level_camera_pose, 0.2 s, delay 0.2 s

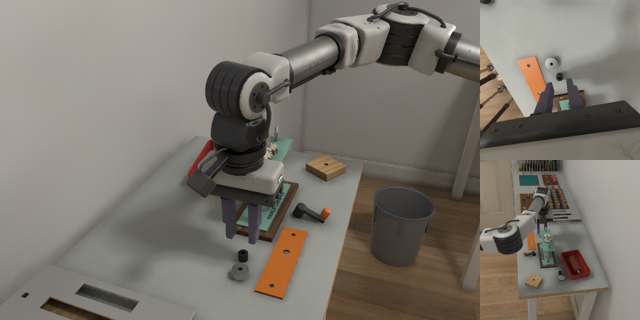R -5 396 481, 0 100 0, -93 0 37, 26. Base. Camera 451, -1 49 87, 100 2 0
R499599370500600500407500537026 B500500500

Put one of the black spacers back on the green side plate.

R499604370500600500407500537026
